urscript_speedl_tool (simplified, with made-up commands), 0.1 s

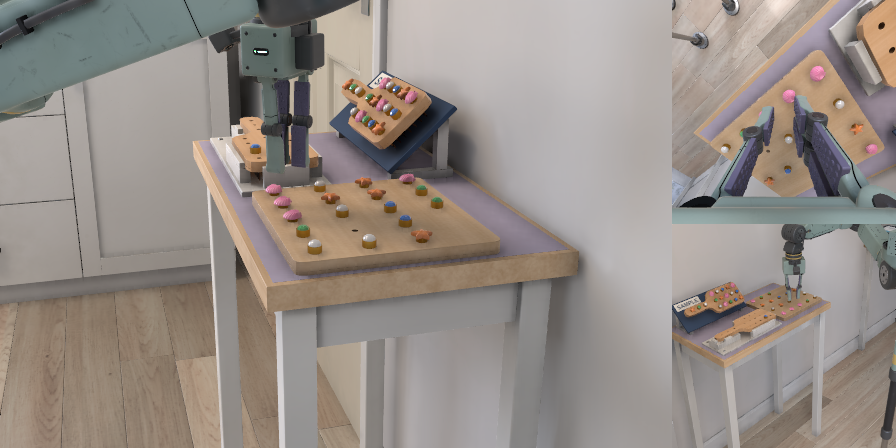R -61 249 933, 0 100 1, 42 -1 91, 23. Camera 317, 0 34 94, 100 0 0

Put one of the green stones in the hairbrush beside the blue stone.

speedl(in_tool([-0.151, -0.146, 0.038, 0.08, -0.02, 0.51]), a=5)
rq_move(207)
